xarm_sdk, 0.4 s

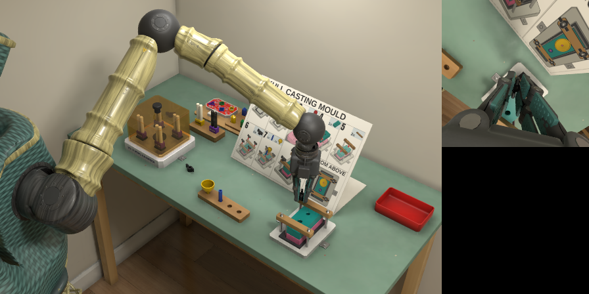R 560 -663 101, 1 0 -100, 28 -96 0, 13. Base. Camera -669 -1052 1230, 70 38 -60, 47 -88 0
arm.set_servo_cartesian([560.2, -663.0, 100.8, 180.0, -0.7, 16.0])
arm.set_gripper_position(97)
base.move(0.0, 0.0, 0.0)

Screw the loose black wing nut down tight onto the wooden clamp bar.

arm.set_servo_cartesian([559.7, -662.8, 100.2, 180.2, -0.3, -34.2])
arm.set_gripper_position(11)
